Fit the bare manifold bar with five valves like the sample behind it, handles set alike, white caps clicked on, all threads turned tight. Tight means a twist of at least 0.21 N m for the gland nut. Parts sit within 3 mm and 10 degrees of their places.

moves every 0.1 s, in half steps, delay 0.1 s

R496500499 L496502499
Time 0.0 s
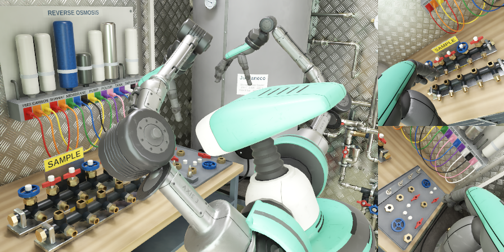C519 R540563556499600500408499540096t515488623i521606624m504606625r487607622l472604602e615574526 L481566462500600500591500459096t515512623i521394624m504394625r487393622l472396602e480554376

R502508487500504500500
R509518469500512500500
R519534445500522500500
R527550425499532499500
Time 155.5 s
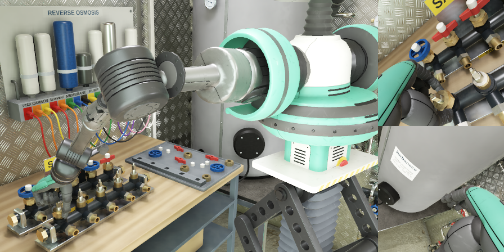C519 R612528568500600500486500599096t515488623i521606624m504606625r487607622l472604602e688515516 L417629449500600500581500442014t516473624i515432625m506455563r490458557l478458551e479530382

hold
L499500501501500499500
Lt500487497i502513497
Lt500492499i501507499m500500499
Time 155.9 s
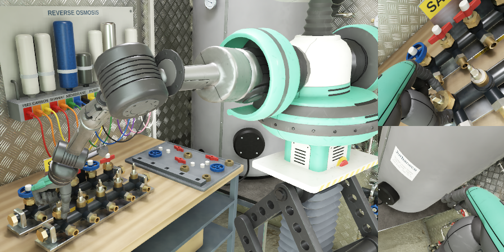C519 R612528568500600500486500599096t515488623i521606624m504606625r487607622l472604602e689515516 L417629450500600500578500438015t515473624i515433625m506455563r490457556l478458551e479529383

Lt500493499
Lt500496499i500504499
L500500500t500499500i500500499m500500501
Lt500500499i500499500
Lt500501500i500499500
Lt500502499i500498500
Lt500503500i500497500
Lt500508500i500493500m500501504r500501502l500501503
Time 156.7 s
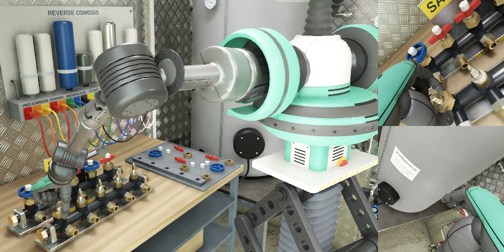C519 R612528568500600500486500599096t515488623i521606624m504606625r487607622l472604602e688515516 L417629450500600500578500438019t515477624i515430625m506455563r490457556l478458551e479529383

Lm500500506r500502506
Lm500501504r500501504l501503504
Lt500501500m500502506r500503504l501501504
Lm500501507r500502504l500501504
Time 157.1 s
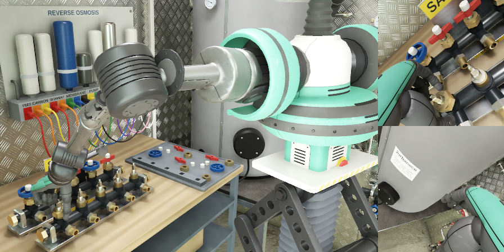C519 R612528568500600500486500599096t515488623i521606624m504606625r487607622l472604602e688515516 L417629450500600500578500438029t515484624i515423625m506456569r490459561l479461555e479529383

L500498500m500500508
Ll500500502
L501498501m500499503r500499502
L500498503500488500500
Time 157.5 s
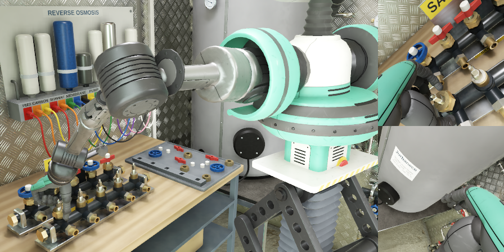C519 R612528568500600500486500599096t515488623i521606624m504606625r487607622l472604602e688515516 L417629449500600500578500438029t515483624i515423625m506457577r490461564l478461559e479529383

L499496501500468500500
L499496501499440499500
L499496501497414500500m500500499
L499498501499396501500m500500497
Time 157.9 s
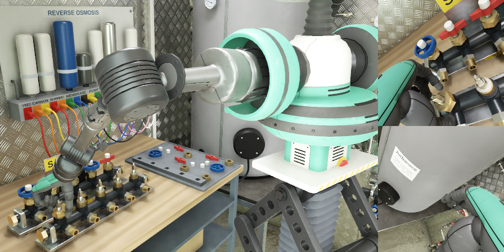C519 R612528568500600500486500599096t515488623i521606624m504606625r487607622l472604602e688515516 L417629450501600500593499463029t515483624i515423625m506456577r490460566l478461559e479531382

L499498501500386503500
L497500500499382501500
L499500499497380500500
L500500500499380499500
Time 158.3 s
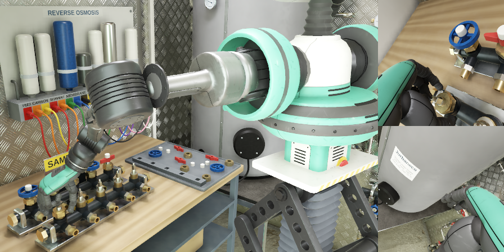C519 R612528568500600500486500599096t515488623i521606624m504606625r487607622l472604602e688515516 L416628450500600501592500540029t515483624i515423625m506456575r490460566l478461559e472536390

L501498501499380499500
L501500501499388499500e464528580
L503500503499404499500
L503498503499430499500
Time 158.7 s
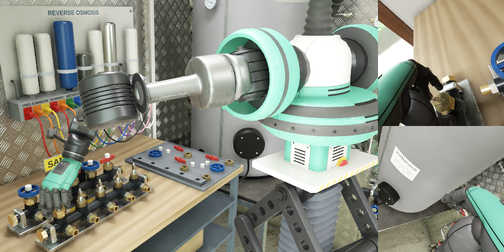C519 R612528568500600500486500599096t515488623i521606624m504606625r487607622l472604602e688515516 L416628449499600501535500594029t515483624i515423625m506456575r490460566l478461559e464543405

L501500501499464499500
L501500501499488499500
Lm500501499
hold
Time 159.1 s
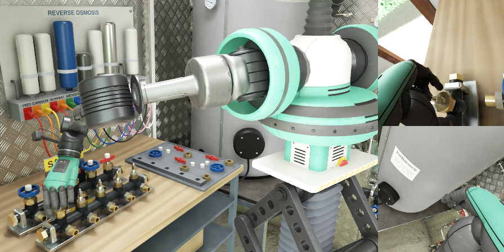C519 R612528568500600500486500599096t515488623i521606624m504606625r487607622l472604602e689515516 L416628450499600500512500599029t515483624i515423625m506456575r490460566l478461559e462545411

Lt500495500i500504500
L501502499
L503502500t500495500i500504500
L503502500t500496500i500504500m500500501
L501502499t500496500i500504500
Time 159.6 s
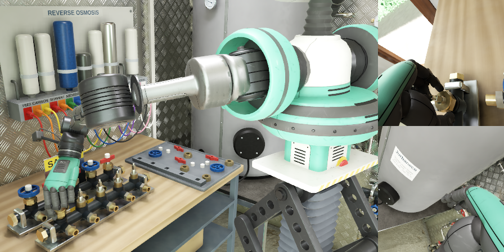C519 R612528568500600500486500599096t515488623i521606624m504606625r487607622l472604602e689515516 L417628450500600500512500599023t515479624i515427625m506457574r490460566l478461559e462545411

L501504499t500496500i500504500
Lt500496500i500504500
L500502500t500501500i500504500
Lt500495499i500505499m500500499
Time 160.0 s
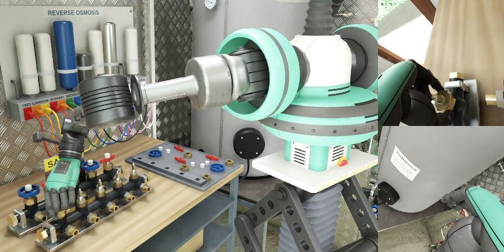C519 R612528568500600500486500599096t515488623i521606624m504606625r487607622l472604602e689515516 L417629449500600500512500599017t515476624i515431625m506457575r490460566l478461559e462545411

Lt501487497i501511497m500500497r500500497l501500498
L500500500500512500500t502480494i503518494
L500500500500538500500m500500497r500500497l501499497
L500500500500566500500t502480495i503518495m500500497r500500497
L500500500501590499500i502518495m500500497r500500497l500500498
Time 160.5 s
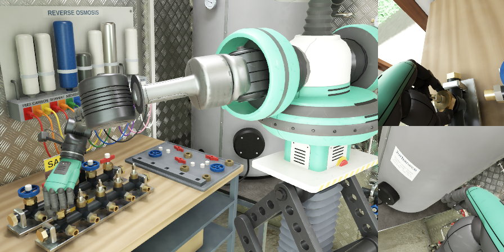C519 R612528568500600500486500599096t515488623i521606624m504606625r487607622l472604602e689515516 L417629450500600500529500596014t515473624i516433625m506457571r490460563l479460556e463544409

L499500499501602499500m500500497r500500497l500500498
L499502499500608500500
L500502500500608500500m500500497r500499497l500499498
L500502500500608500500e543470432
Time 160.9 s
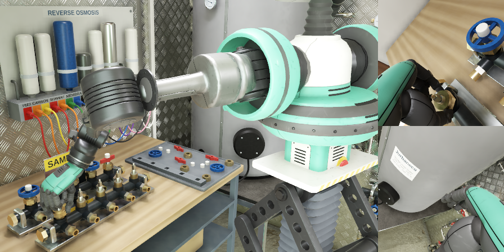C519 R612528568500600500486500599096t515488623i521606624m504606625r487607622l472604602e689515516 L417629449500600500584500554014t515473624i515432625m506457567r490460559l479460554e468540397

L500502500501608499500t501481494m500500497l500499498
L499502501503608500500m500499498r499499498l500499498
L500502500503602500500e533476465
L501502501501592499500
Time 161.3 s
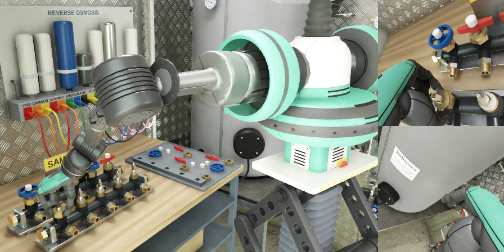C519 R612528568500600500486500599096t515488623i521606624m504606625r487607622l472604602e688515517 L417629449500600499598500481014t515473624i515432625m507456564r490459557l478459551e477533385

L501502501501578499500i503519494m500499499r500498499
L499500501501560499500
L499500501501540501500
L499500501501520501500
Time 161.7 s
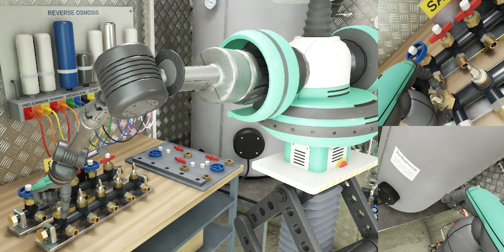C519 R612528568500600500486500599096t515488623i521606624m504606625r487607622l472604602e688515517 L417629449500600500577499436014t515473624i515432625m506455563r490457556l478458551e479529383

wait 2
Lt501482495i503518495
Lt500491498i501509498
Lt500501500i500499500
hold
Lt500501500i500498500
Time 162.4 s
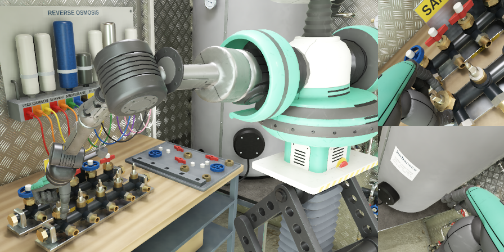C519 R612528568500600500486500599096t515488623i521606624m504606625r487607622l472604602e688515517 L417629449500600500573500432017t515475624i514431625m506455563r490457556l478458551e478528384

Lt500501500i500498500
Lt500503500i500497500
Lt500509500i500493500m500500503r500501502l500501501
Lm500502508r500502506l501502505
Lt500505500m500501507r500502504l500501504
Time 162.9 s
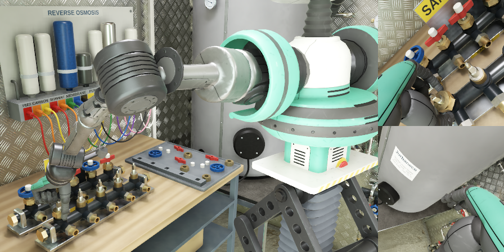C519 R612528568500600500486500599096t515488623i521606624m504606625r487607622l472604602e688515517 L417629450500600500573500432026t514481624i514425625m506455564r490458557l478459552e478528384

Lm500502508r500503504l500501503
Lm500500508r500502504l500500502
Lt501500500m499499507
Lm499498506l501500502
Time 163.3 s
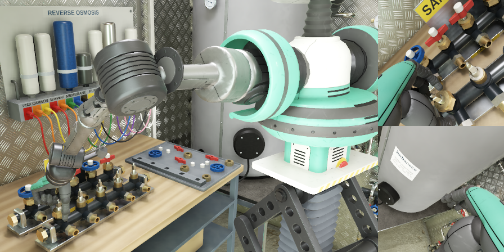C519 R612528568500600500486500599096t515488623i521606624m504606625r487607622l472604602e688515517 L417629449500600500574500432029t514484624i514423625m506457575r490461563l478460556e478528384

L500498503r500500502
Ll500500502
Li500501500m500499502r500499501
L500498500500494500500r500499501l500500501
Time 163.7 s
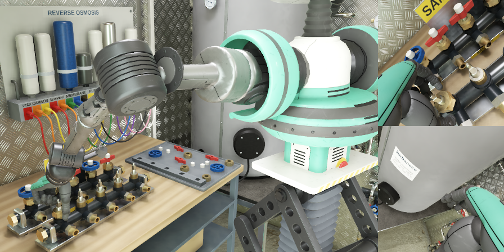C519 R612528568500600500486500599096t515488623i521606624m504606625r487607622l472604602e688515517 L417629450500600500573500432030t515484624i515422625m506456579r490461565l478460558e478528384

L499496499500482500500
L499496499499462499500m501501499
L500498500499444499500m501502497
L499498501500428500500m500502497
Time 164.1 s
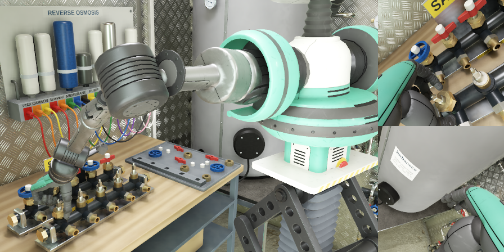C519 R612528568500600500486500599096t515488623i521606624m504606625r487607622l472604602e688515517 L417629449501600500584499446029t515484624i515423625m506456579r490460566l478460559e479529383

L497498500500412503500m500500496
L499500501499400501500m500499497
L500500503500394500500
L501500501500394500500
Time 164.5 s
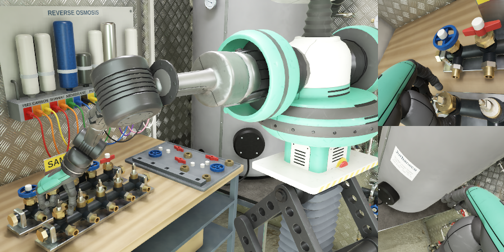C519 R612528568500600500486500599096t515488623i521606624m504606625r487607622l472604602e688515517 L416628450500600500600500506029t515484624i515423625m506457575r490460566l478460559e476534385

L500500500497394500500
L500500500499394499500
L501500501499392499500
L501500501499396499500e468524570
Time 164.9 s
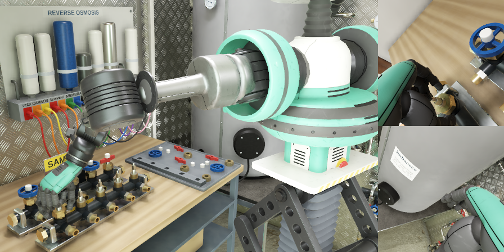C519 R612528568500600500486500599096t515488623i521606624m504606625r487607622l472604602e688515517 L416628449499600501570500572029t515484624i515423625m506456575r490460566l478460559e468540397

L503502503499410499500
L503500503500432497500
L504504501500462497500
hold
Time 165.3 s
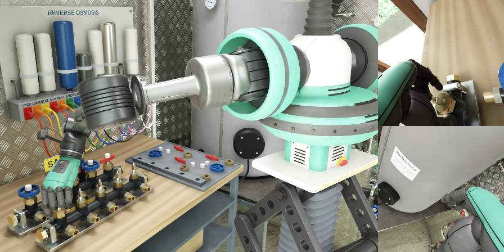C519 R612528568500600500486500599096t515488623i521606624m504606625r487607622l472604602e689514516 L416628449499600500520500598029t515484624i515423625m506456575r490460566l478460559e463545408

hold
Lm499501499
Lt500496500i500504500m500500499
L503502500t500495500i500505500
Lt500495500
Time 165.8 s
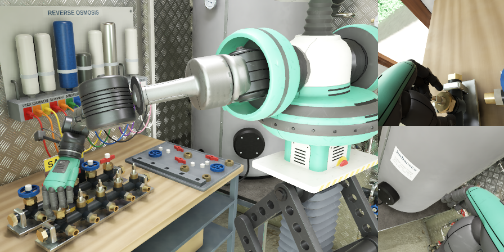C519 R612528568500600500486500599096t515488623i521606624m504606625r487607622l472604602e689515516 L416628450500600500518500598026t515482624i515425625m506456574r490460566l478460559e463545410

L503502500t500496500i500504500
L501502499t500496500i500504500m500500501
L500504500t500496500i500504500
Lt500496500i500504500
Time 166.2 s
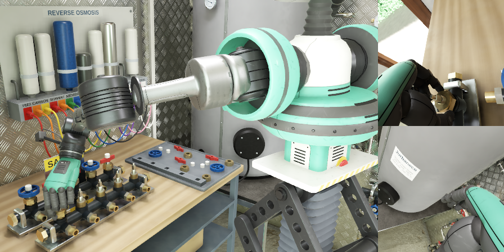C519 R612528568500600500486500599096t515488623i521606624m504606625r487607622l472604602e689515516 L417629449500600500518500598019t515477624i515430625m506456574r490460566l478460559e463545410

L500502500t500496500i500504500
Lt500499500i501502500
Lt500491498i501509498m500500498r500500498l501500499
L500500500500508500500t501487497i502513497m500500497r500500497l501500497
L500500500500532500500t501492498i501508498m500500497r500500497
L500500500500562500500t500492498m500500497r500500497l500500498
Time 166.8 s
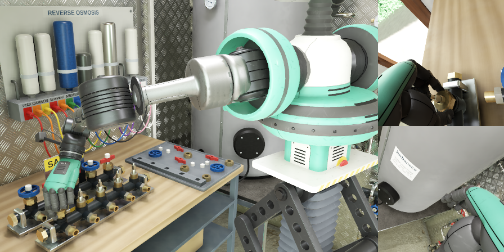C519 R612528568500600500486500599096t515488623i521606624m504606625r487607622l472604602e689515516 L417629450500600500520500598015t515474624i515432625m507456573r490460564l479460558e463545409

L499500499500588500500m500500497r500500497l500500498
L499502499500602500500t500491498i501509498m500500497r500500497l500499498
L499502499500608500500t500489497i501511497m500500497r500500497l501499498
L500500500501610499500t501486497i502513497m500500497r500499497l500499498
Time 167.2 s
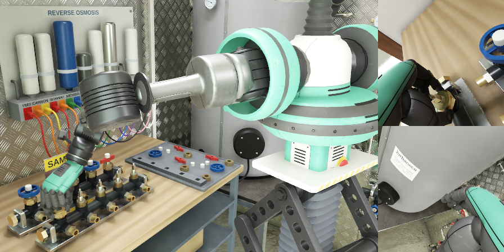C519 R612528568500600500486500599096t515488623i521606624m504606625r487607622l472604602e689515516 L417629449500600500568500573015t516474624i515432625m507456569r490460561l479460555e467541400

L500500500501610499500t501484496i502514496m500500497l500499498
L500502500503608500500t501482495i503517495m500500497r500499498l500500498e544468440
L500502500503608500500t501481494i503518494m500500497l500499498
L500500500501604499500m500499498r499499499
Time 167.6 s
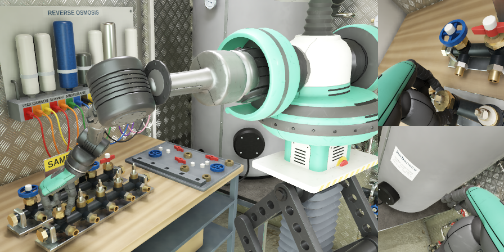C519 R612528568500600500486500599096t515488623i521606624m504606625r487607622l472604602e688515516 L417629449500600499600500505014t516473624i515433625m507456565r490459558l479459552e475534387

L500500500500588500500t501482495
L499500501501562501500m500499499r500499499
L499500501503532500500t500484495i502518495r500499499
Lt500490497i501512497
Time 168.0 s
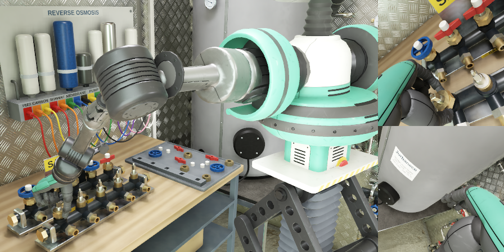C519 R612528568500600500486500599096t515488623i521606624m504606625r487607622l472604602e688515517 L417630449500600499585500447014t516473624i516432625m507455563r490458556l478458551e479530383

Lt500494499i501507499r500499499
hold
Lt500495499i501505499
Lt500498500i500501500
Lt500500499i500499500r500501500
Lt500501500i500499500
Lt500502500i500498500
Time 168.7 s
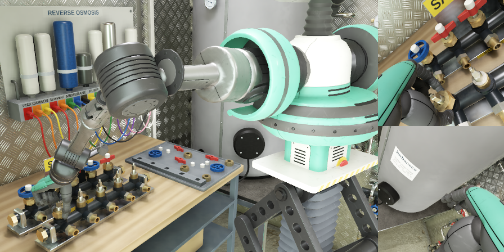C519 R612528568500600500486500599096t515488623i521606624m504606625r487607622l472604602e688515517 L417629450500600500582500443018t516475624i515431625m507455563r490458556l478458551e479529383

L499498501t500502500i500498500
Lt500507500i500494500m500501503r500501502l500501501
Li500494500m500501506r500501506l501503503
Lm500500505r500501505l500501504
Lt500502500i500498500m500503506l500501503
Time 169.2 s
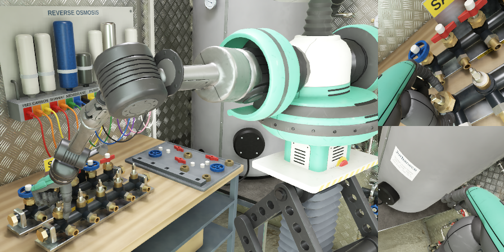C519 R612528568500600500486500599096t515488623i521606624m504606625r487607622l472604602e688515517 L417629450500600500582500443026t516481624i515425625m507456565r490459558l478459552e479529383

Lm500502507r500500502l500499504
Lm499501507r500500502l501501504
Lm499499505r500500502l501501504
Lm500498505r500500502
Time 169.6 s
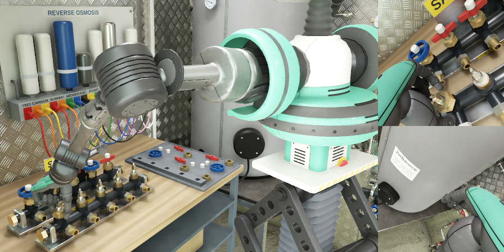C519 R612528568500600500486500599096t515488623i521606624m504606625r487607622l472604602e688515517 L417629450500600500582500443027t515483624i515423625m506458574r490459562l478460557e479529383

Lm500498503r500500502
L500498500m500498502r500500502
L500498500500494500500m500499501
L500496500500472500500
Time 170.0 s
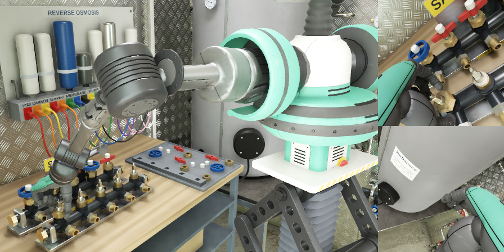C519 R612528568500600500486500599096t515488623i521606624m504606625r487607622l472604602e688515517 L417629450500600500582500443029t516483624i515423625m506456578r490460565l479461559e479529383

L499496501500442500500m500500499
L499496501499412501500m500500498
L499498501499394501500
L499498501499384501500m500500498
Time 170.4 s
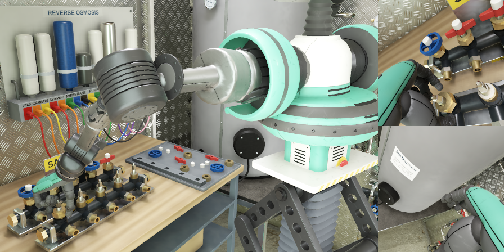C519 R612528568500600500486500599096t515488623i521606624m504606625r487607622l472604602e688515517 L416629450500600500597500476029t516483624i515423625m506456577r490460566l479461560e478532384

L499498501500382500500m500501498
L500498500499382499500
L501500499499382499500
L501500501499382499500
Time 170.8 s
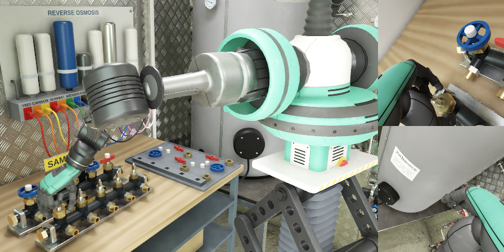C519 R612528568500600500486500599096t515488623i521606624m504606625r487607622l472604602e688515517 L416628450499600501584500554029t516483624i515423625m506456575r490460566l479461560e470539394

L501500501499386499500
L501500501497400497500e474522571
L503500503497424497500
L500498503499458499500
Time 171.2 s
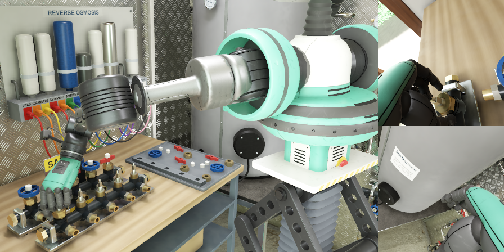C519 R612528568500600500486500599096t515488623i521606624m504606625r487607622l472604602e688515517 L416628449499600500523500597029t516483624i515423625m506456575r490460566l479461560e463545408

L501500501
Lm500500499
hold
Lt500496500i500504500
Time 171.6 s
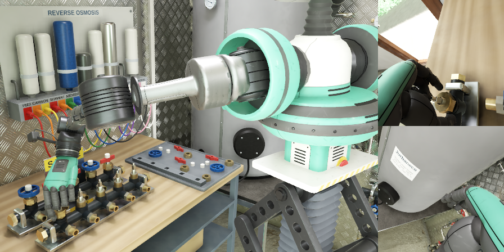C519 R612528568500600500486500599096t515488623i521606624m504606625r487607622l472604602e689515516 L416628449500600500504500600029t516483624i515423625m506456574r490460566l479461560e462546412

L503502500t500495500i500505500
Li500505500
L503502500t500496500i500505500
L501504499i500505500
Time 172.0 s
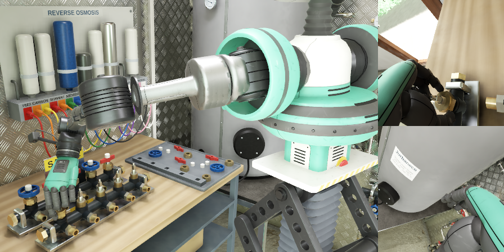C519 R612528568500600500486500599096t515488623i521606624m504606625r487607622l472604602e688515516 L417629450500600500504500600022t516479624i515428625m506456574r490460566l479461560e462546412

Lt500497500i500505500
L500504500t499496500i500505500
Li499500500
Lt500497499i500505499
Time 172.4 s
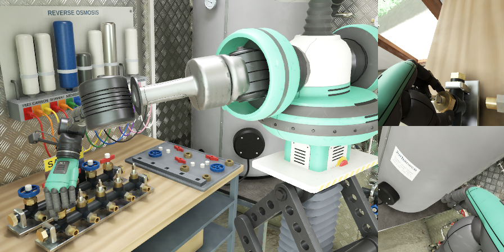C519 R612528568500600500486500599096t515488623i521606624m504606625r487607622l472604602e688515517 L417629449500600500504500600017t515475624i515432626m506456574r490460566l479461560e462546412

Lt501490497i502513496m500500498r500500498l500500498
L500502500500508500500t502485496i503518495m500500497r500500497
L500500500500536500500t501488497i502515496m500500497l501500497
L500500500500568500500t501487497m500500497r500500497
L500500500500598500500t501485496i502516495m500500497l501499497
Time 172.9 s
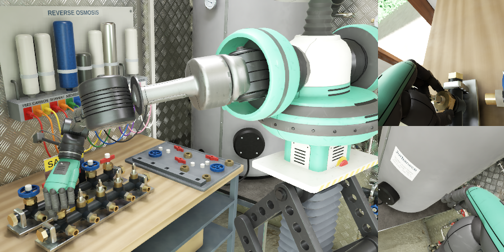C519 R612528568500600500486500599096t515488623i521606624m504606625r487607622l472604602e688515517 L417629449500600500520500598015t516474624i515433625m506456571r491460563l479461557e462545411

L500502500501614499500m500500497r499500497
L500502500501622499500i503517495m500500497r499500497l500500498
L500500500500622500500t500483496i503518495m500500497l500500498
L500500500501622501500t500482495i503519494m500500497r500499497l500500498
